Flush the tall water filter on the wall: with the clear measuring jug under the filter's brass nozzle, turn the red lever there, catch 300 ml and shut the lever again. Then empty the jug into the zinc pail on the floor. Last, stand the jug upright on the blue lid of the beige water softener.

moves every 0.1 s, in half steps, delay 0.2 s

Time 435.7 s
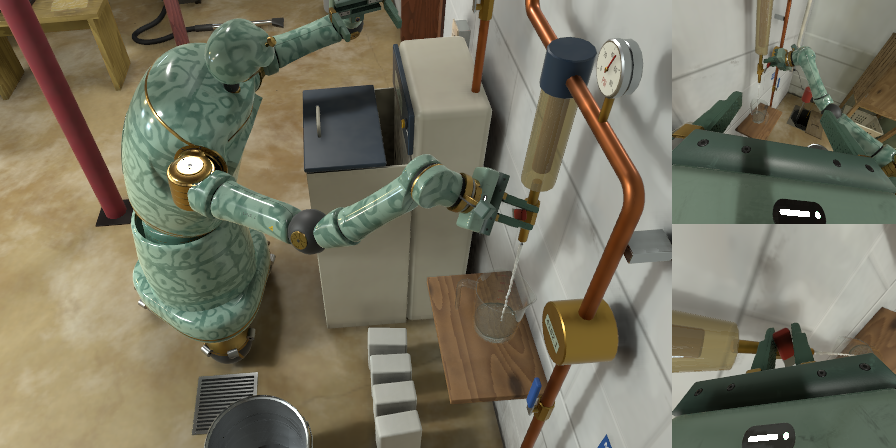C547 R579699433589546498464565433022e474717449 L511661540534521408406500466110e497706636

hold
hold
hold
hold
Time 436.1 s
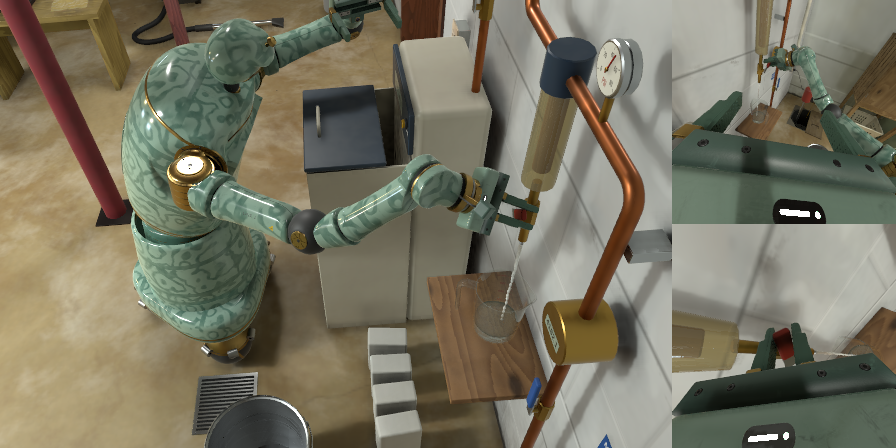C547 R579699433589546498464565433022e474717449 L511661540534521408406500466110e497706636

hold
hold
hold
hold
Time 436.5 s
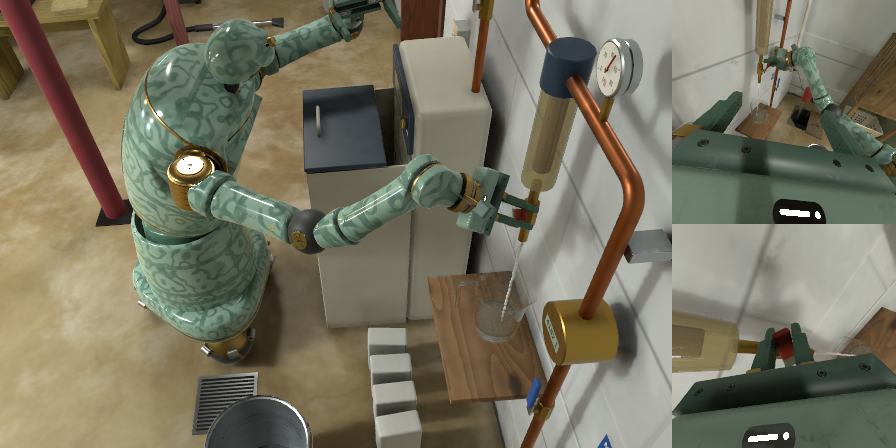C547 R579699433589546497464565433022e474717449 L511661540534521408406500466110e497706636

hold
hold
hold
hold
